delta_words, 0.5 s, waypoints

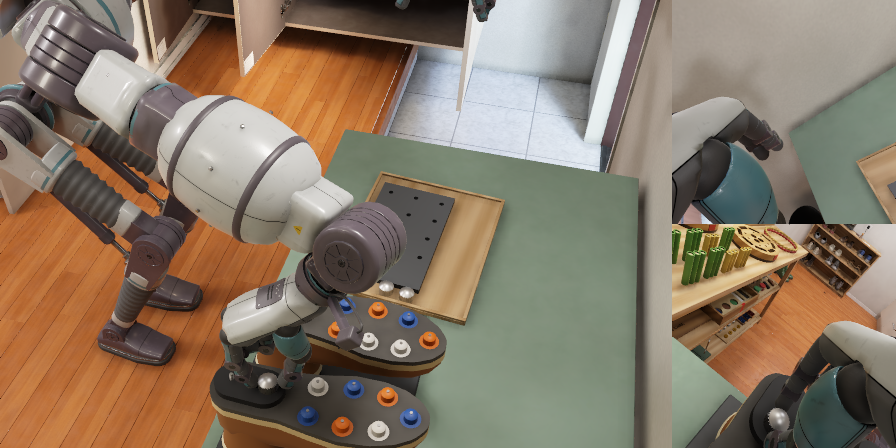R -90 855 623, 0 100 0, -99 0 11, 13, tips 22 33 153, 25 77 156, 9 56 79. L 187 706 1304, 0 100 0, -97 0 26, 119, tips 22 14 152, 30 -130 154, 6 -130 154. Base. Camera 1052, 0 69 73, 100 0 0

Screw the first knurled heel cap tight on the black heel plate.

R up 1 near 3 ccw 34 open 7t499496500i497508499m500498512 L right 0 B500500500
